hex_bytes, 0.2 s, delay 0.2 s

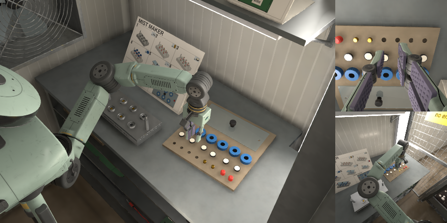R 97 941 805, -1 100 0, -78 -1 62, 23. Camera 1074, 0 71 70, 100 0 0

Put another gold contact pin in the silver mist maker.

7EC75A984800800800CF3
